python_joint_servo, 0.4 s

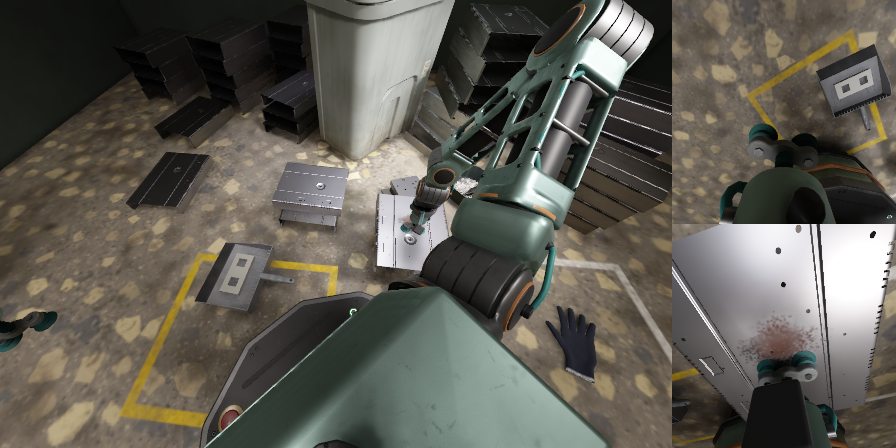R joints 154 54 -33 130 22 5 -9, 255 -497 178, -1 0 -100, -73 -68 1, 0. L joints 149 33 25 114 51 -33 -25, 481 320 395, 0 0 -100, 0 -100 0, 40. Torso joints 24. Camera 105 -44 812, 43 -35 -83, -63 -78 0
right.servo_j([2.682, 0.950, -0.585, 2.268, 0.383, 0.095, -0.161])
right.gripper.move(0.000)
left.servo_j([2.594, 0.578, 0.444, 1.981, 0.882, -0.580, -0.442])
left.gripper.move(0.040)
torso.move(0.024)

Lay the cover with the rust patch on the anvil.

right.servo_j([2.595, 0.949, -0.508, 1.938, 0.365, -0.178, -0.325])
left.servo_j([2.594, 0.580, 0.443, 1.982, 0.881, -0.578, -0.443])
